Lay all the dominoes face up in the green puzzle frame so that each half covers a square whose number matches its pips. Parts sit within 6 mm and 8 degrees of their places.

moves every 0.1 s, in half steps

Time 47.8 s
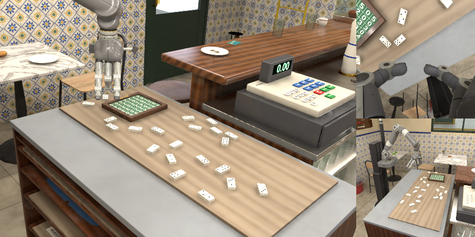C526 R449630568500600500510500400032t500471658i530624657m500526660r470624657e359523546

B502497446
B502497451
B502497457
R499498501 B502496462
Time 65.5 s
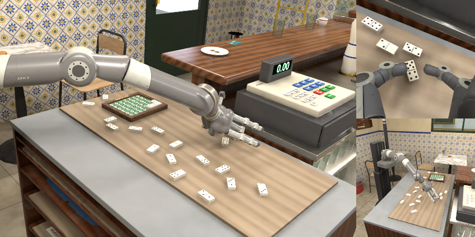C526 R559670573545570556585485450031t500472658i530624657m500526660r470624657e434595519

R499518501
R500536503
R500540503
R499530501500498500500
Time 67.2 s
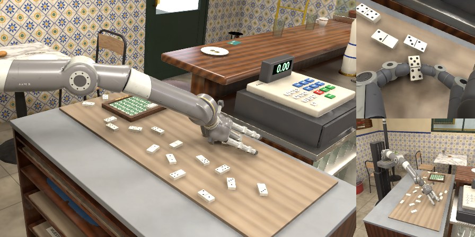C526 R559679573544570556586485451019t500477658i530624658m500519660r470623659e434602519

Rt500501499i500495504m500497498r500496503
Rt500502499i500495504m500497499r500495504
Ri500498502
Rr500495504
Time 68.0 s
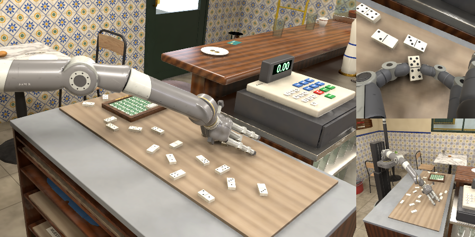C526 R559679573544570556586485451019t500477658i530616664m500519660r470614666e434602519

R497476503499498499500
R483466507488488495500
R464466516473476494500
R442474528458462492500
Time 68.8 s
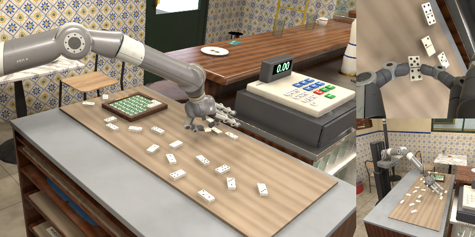C526 R537671582529589536592465514018t500477658i530616664m500519660r470614666e426579534

R418498538452430503500t500503499i500499501r500498501
R417500539456428507500i500498501
R420502536460430509500r500500499
R434512529470444511500i500501499r500497502
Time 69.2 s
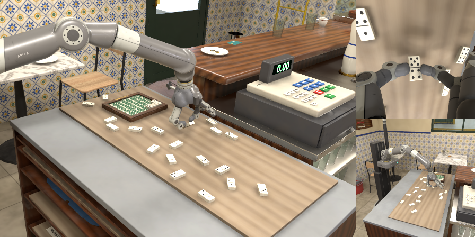C526 R521671589513597518574478564018t500477658i530612668m500519660r470611668e421579545

R453522520480460510500r500495503
R475534508488478508500
R491536502
R497528500t500502499r500498501
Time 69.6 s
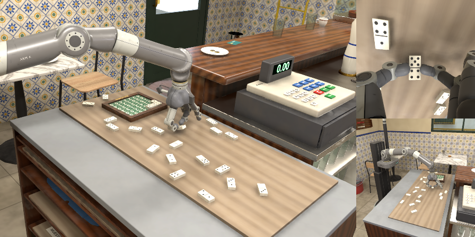C526 R513677592505600507556491582018t500477658i530609669m500518660r470607670e421585549

R500514500500500500500i500506496m500497499r500501500
Rr500502499
R500498500i500506495r500503498
R500488500
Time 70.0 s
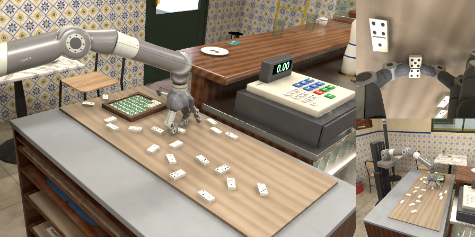C526 R512679592504600507556492582018t500477658i530613667m500518660r470608669e422586549

R497474503500496500500
R481460517499480499500
R460456536496460498500
R436464557494436500500
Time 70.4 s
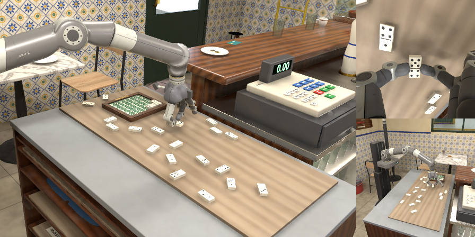C526 R508672596504600507542492591018t500477658i530610669m500518660r470609668e418579550

R419478572493418498500
R414484578493410498500
R412484578493408501500
R412488578493408501500m500496498
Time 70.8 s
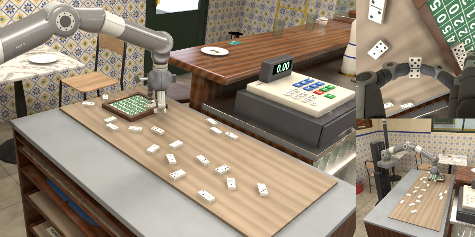C526 R489667613502600504475497597018t500477658i530610669m500518660r470610668e410570557

R416492574494412502500t500502499i500505496m500495498r500498501
R431498561497430503500i500504497r500497502
R451506541497450503500e482502522
R475506520499474501500r500498502e489502515
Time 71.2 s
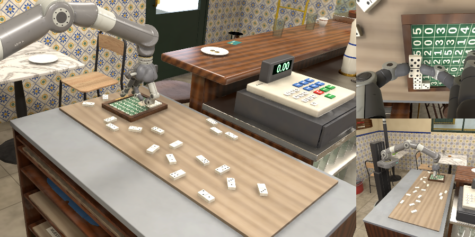C526 R474667626500600500428500569018t500477658i530610669m500518660r470607670e405568562

hold
Rm500496498
Ri500505496m500497498r500501499
R500502500501500501500r500503498
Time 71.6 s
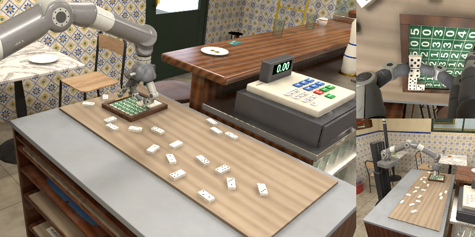C526 R473667627500600500426499567018t500477658i530610669m500518660r470606671e404568563

R499518499506500500500i500506496
R499532496509502498500t500502500
R499532496i500506496m500497499r500502498
R501524499r500502498
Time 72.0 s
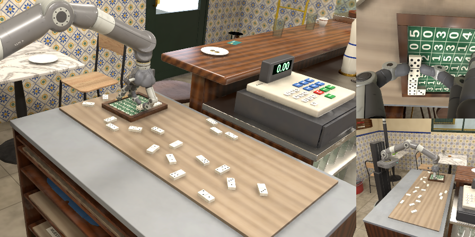C526 R473673626500600504426497568018t500477658i530615665m500518660r470609669e405567561

R503516500i500502498r500503498
R506510500t500501499m500498499r500502499
R506504500501500499500i500502499m500499500r500500501
R504502499t500499500m500501500r500497502
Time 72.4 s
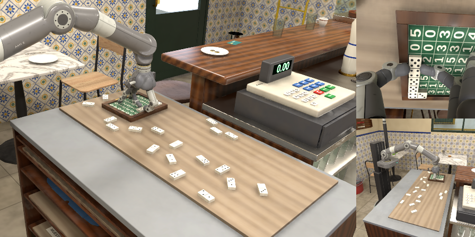C526 R473675627500600504426497568018t500477658i530613666m500518660r470612667e406569561

R501502499t500497500i500503498m500502500
Rm500503500r500499500
Rt500497500r500500499
Rt500499500i500501499m500502500r500502498
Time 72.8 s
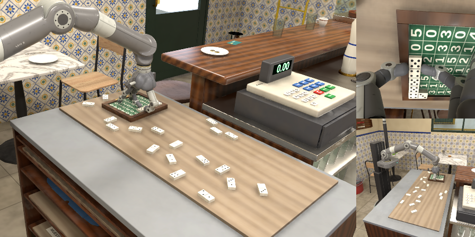C526 R474676627501600505426497568023t500475658i530616664m500521660r470610668e406569561

R500496500i500504496m500502500r500508494
R500486500i500506495r500510493
R502476496500502500500t500498500i500507494m500504500r500512492
R514476477500512500500t500497500m500504500r500508494
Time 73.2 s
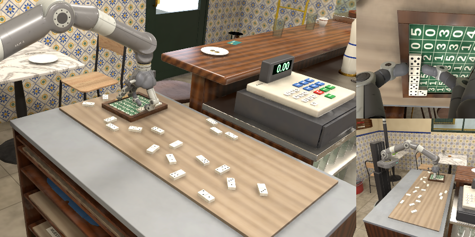C526 R474673626501600505427497568025t500474658i530622660m500523660r470619662e406567561

R530482455499526501500r500505496
R550486429497542500500i500502499r500503498
R562486410499554499500
R566486399499558499500
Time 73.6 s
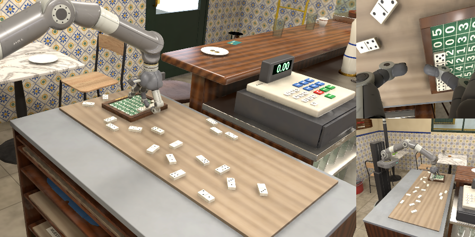C526 R484669612502600503451498587031t500472658i530625657m500526660r470625657e408564555

R567486398499560499500
R565490402499560499500r500502498
R565494402497558497500i500501499r500502498
R567496401499558496500
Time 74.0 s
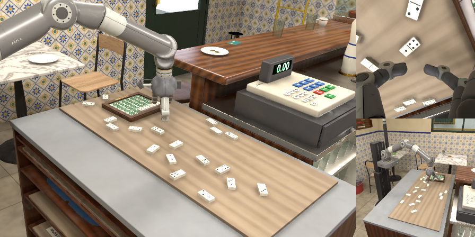C526 R499667589505600501495499600031t500472658i530624658m500526660r470623658e412563548

R567498401500558497500
R568500399500558497500e527526476
R567504401500558494500i500502498r500503497
R565506402500558494500
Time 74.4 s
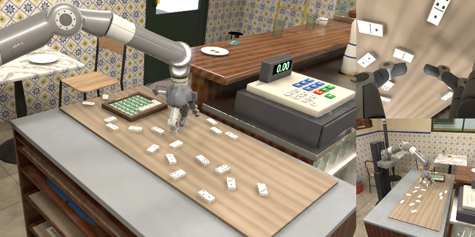C526 R514667567507600498540498591031t500471658i530623658m500526660r470623659e419568542

R566508399500558494500
R568510399502558493500
R565512405502556493500
R551512422503546495500
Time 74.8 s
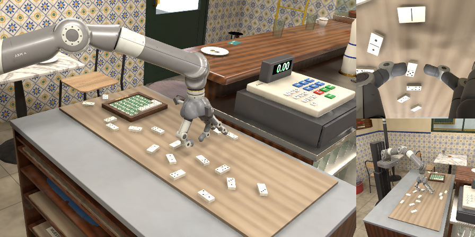C526 R528669547510599496573496568031t500471658i530623659m500526660r470622659e427579533

R536514444502532496500
R517508471500516497500
hold
R500498503
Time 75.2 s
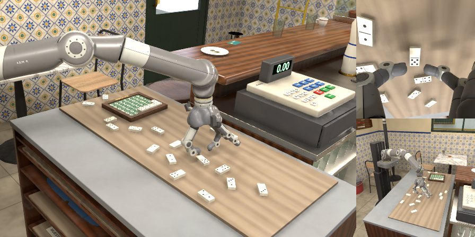C526 R534671536510599495586494551031t500471658i530623659m500526660r470622659e430585528

hold
R501504499
R501518501
R500532503
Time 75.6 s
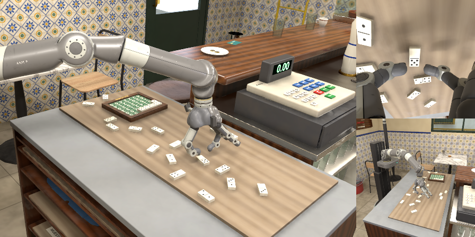C526 R534673537511599495585493552031t500471658i530623659m500526660r470622659e430586528

R501534501500498500500
R500530500t500504500i500502498m500496500r500502498
R500520500t500508500m500493500
R500510500t500502499i500501499m500497499r500501499
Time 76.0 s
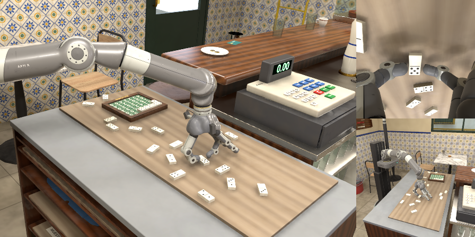C526 R534679537511599495585493553026t500474658i530622659m500523660r470622660e431590528

R500504500t500502500i500503498m500497500r500503497
Rt500502500m500495500
hold
Rt500504500m500495500
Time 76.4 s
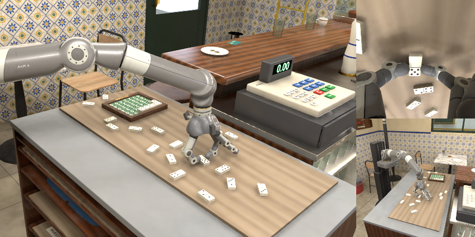C526 R534680537511599495585493553019t500476658i530624658m500519660r470621660e431590528

Rt500500499m500498499
Rt500502498i500495504m500496497r500501499
R500500500i500493506m500495497r500497502
R500490500t500504499i500493506m500495498r500495504
R497478503500502500500t500503499i500492506r500495504
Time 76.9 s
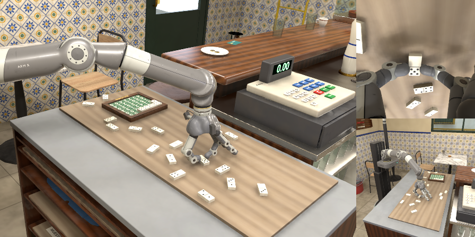C526 R534679537511599495585493553018t500477658i530619662m500518660r470615665e431590528

R483474517500508500500i500492506r500498502
R465474539501518501500i500492506
R445476565503530503500i500492505
R431476582502538506500i500493504m500496498
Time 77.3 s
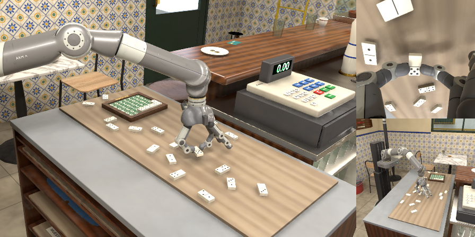C526 R527674545509599495591493540018t500477658i530610668m500518660r470613667e426579535

R422478590502540506500
R422480590502540506500i500497502
R424480589502540506500e451468562
R422482587501542507500
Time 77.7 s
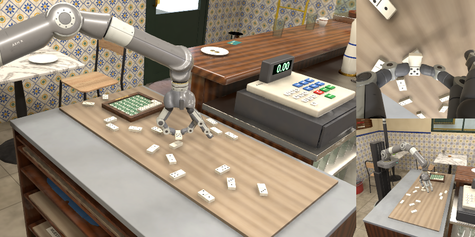C526 R510669565504600495599496509018t500477658i530605671m500518660r470613667e415569549

R422486590500542506500
R425490588500540506500
R424492586500540506500
R422494587500540506500
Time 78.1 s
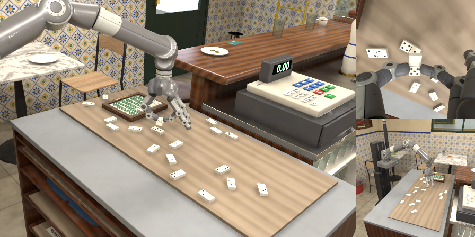C526 R492666585499600495597500477018t500477658i530604672m500518660r470613667e404565561

R422496590500540506500i500501499
R424500589498540507500
R425502588498540507500
R427504583497540505500
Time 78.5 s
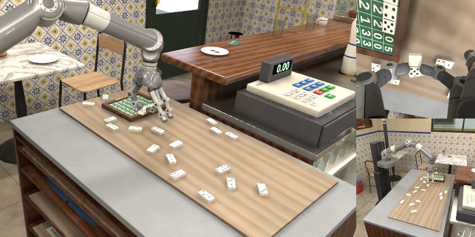C526 R475666605493600495585503448018t500477658i530605671m500518660r470613667e394565570

R438504568497532505500
R456508550498522504500
R480506523
R495502507501502501500
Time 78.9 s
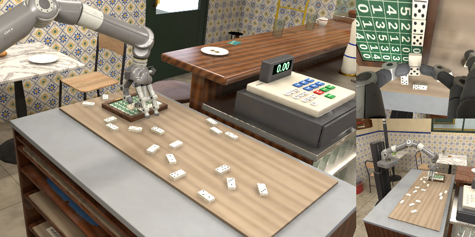C526 R465668616490599495574504433018t500477658i530605671m500518660r470613667e389568576

R501498499
hold
hold
hold
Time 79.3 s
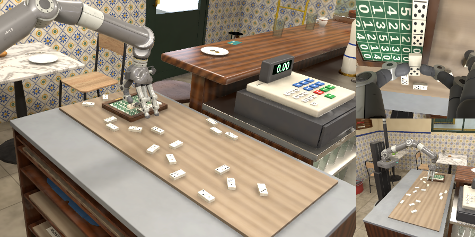C526 R465667616489599495574505433018t500477658i530605671m500518660r470613667e390568575

R499514501496500496500t500502499i500501500m500497499r500501499
R499526501494502490500i500502499
R499526501495500491500i500504498m500498499r500502499
R499520501i500504497r500500499e491512511
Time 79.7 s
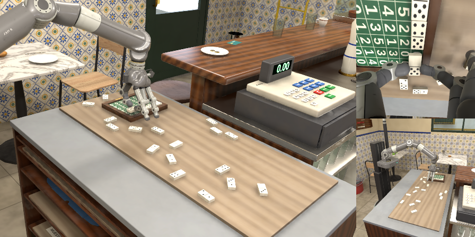C526 R465672617494600492574499433018t500477658i530608670m500518660r470615665e387569578

R503512500i500505497r500501499e498512507
R504506502i500504497r500503498
R504506502t500501499i500504498
R503510497i500502499m500499499r500505496
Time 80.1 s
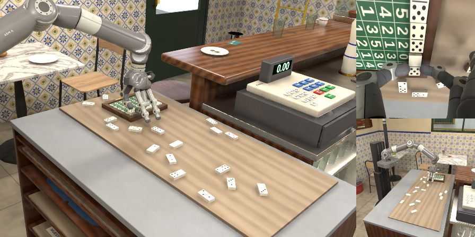C526 R465674617494600492574499433018t500477658i530613666m500518660r470614666e387571579

R503508497t500501500i500499501m500499500r500499500
R501504499t500499500m500501500r500496503
Rt500497500m500502500
Rt500496500m500503500
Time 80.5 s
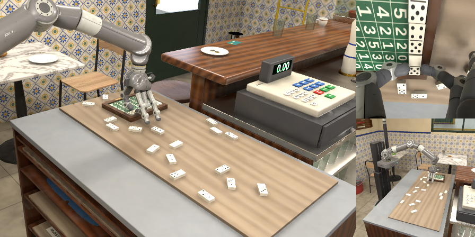C526 R466675617494600492574499433020t500476658i530612667m500519660r470609669e388572579

Rt500498500i500505496m500504500r500507495
Ri500509493r500508494
R500498500t500501500i500510492
R500488500i500508493r500506495
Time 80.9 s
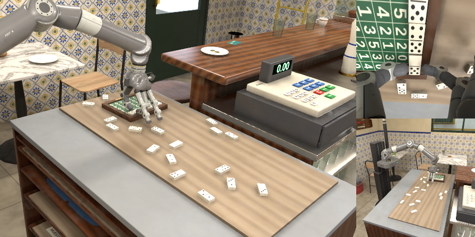C526 R466675617494600492574499433024t500474658i530619662m500522660r470616664e388572579

R503478495500502500500t500497500i500505496m500504500r500505495
R517478477500504497500t500497500i500503497r500505496
R535482453498508494500i500502498r500505496
R557484426498514491500r500504497
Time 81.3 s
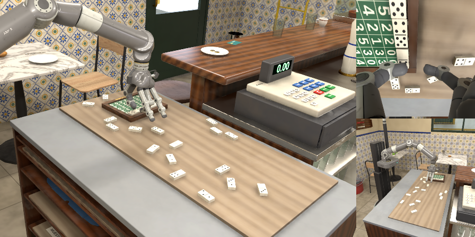C526 R471670609497600491571496429030t500472658i530624657m500526660r470620661e388569577

R572486407498518489500r500505496
R578486399498520486500r500504496
R578488399500520484500
R577488397500520484500
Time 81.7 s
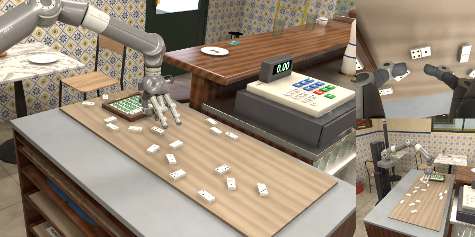C526 R489667587506599490558489420031t500472658i530624657m500526660r470624657e394566571

R577490397498520486500e528502478
R580492397500520484500e531508478
R578494399500518484500
R577496397500518484500
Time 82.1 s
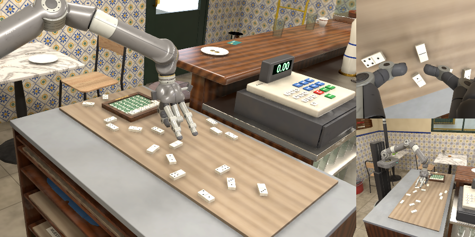C526 R507666563515598488544483412031t500472658i530624657m500526660r470625657e402567564

R578496399501518483500
R578498399501520483500
R578500399502520485500
R578504399504518483500
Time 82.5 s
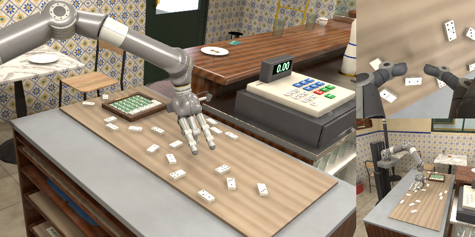C526 R522665543523596487530480407031t500472658i530624657m500526660r470625657e412571555

R578504399504518483500
R577504400504518483500
R578506399504518483500
R580508397505518482500
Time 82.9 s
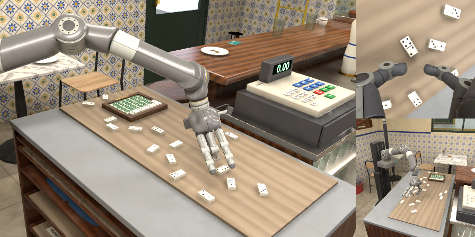C526 R542667517533593485512480403031t500472658i530624657m500526660r470625657e423578542

R577510403505518482500
R561510422504514486500
R543510446504508489500
R523506474502504493500
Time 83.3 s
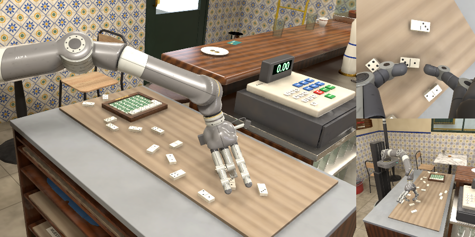C526 R554669502539591485501483402031t500472658i530624657m500526660r470625657e431588528

R507502493
hold
hold
R501506492
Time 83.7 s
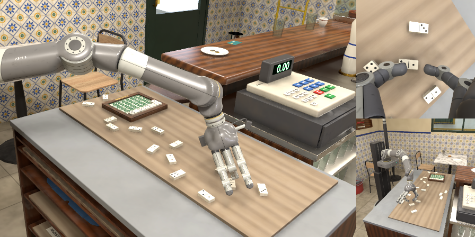C526 R555669501540590485501483401031t500472658i530624657m500526660r470625657e431588527

R501514480
R501520477
R501522483
R501524492
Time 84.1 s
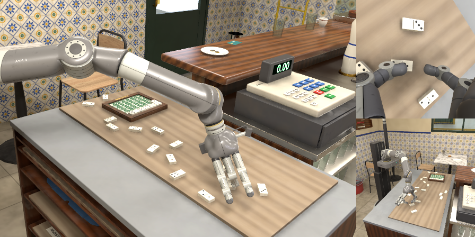C526 R555674497540590485501483401031t500472658i530624657m500526660r470625657e432590524

R500526497
R499522499
R497512500
R482504500498502507500
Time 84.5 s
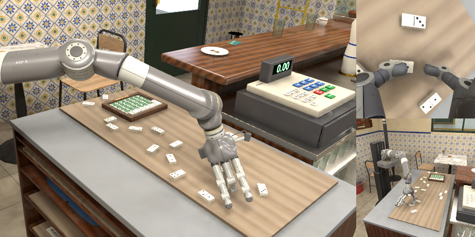C526 R555677497541590485501483401030t500472657i530624657m500526660r470625657e432592524

R465504499499504517500
R443504499500504527500t500499501
R426504498499506533500
R419504499499506535500
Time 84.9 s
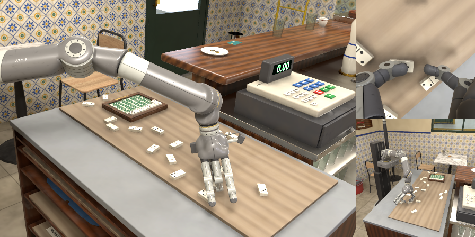C526 R541677496521596483500483401030t500473657i530624657m500526660r470625657e432590525

R422502499501506537500
R436502500499506533500t500498502
R453502499499504523500
R473502500499502514500
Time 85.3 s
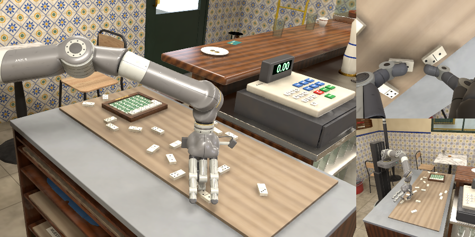C526 R529677496503598483500483401031t500472658i530624657m500526660r470625657e432590525

hold
hold
hold
R499490499e497502505
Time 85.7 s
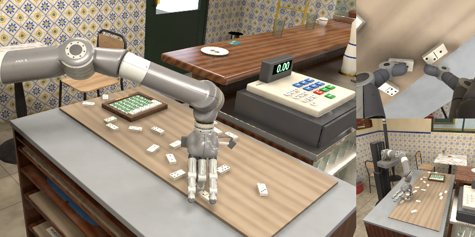C526 R528677497500599483500483401031t500472658i530624657m500526660r470625657e432591524

R499480499500504500500
R498480504503522497500
R498486507506544495500t500501499
R499492508512572495500
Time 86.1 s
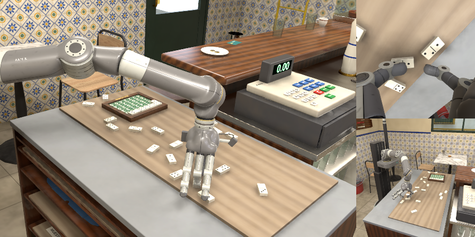C526 R528673498499599487475487404032t500471659i530624657m500526660r470625657e432591524

R499492511516594494500
R498492513516602497500
R498490515514604501500
R498494515514604504500
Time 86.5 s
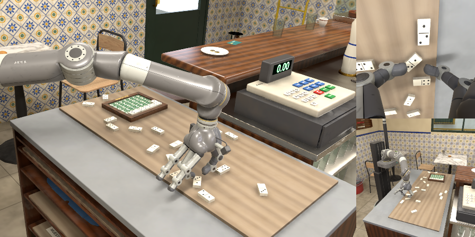C526 R527672501495600501413496450031t500472658i530624657m500526660r470625657e434593518

R499496514512600505500
R499496511509580508500
R498496507507556507500
R500498503504530504500
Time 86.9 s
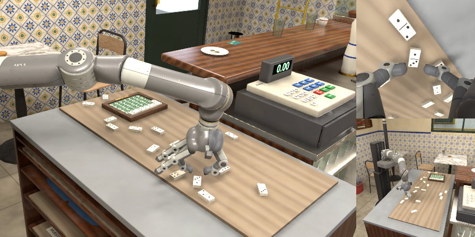C526 R527671503493599510400493503031t500472658i530624657m500526660r470625657e435596514

R499500501
hold
hold
R501518501500506500500
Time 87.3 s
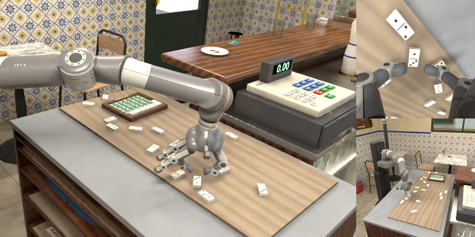C526 R527671503493599511400493504031t500472658i530624657m500526660r470625657e435596514

R501536504500510500500
R500538503500508500500
R501528501t500504500m500496500
R500518500t500507500m500493500
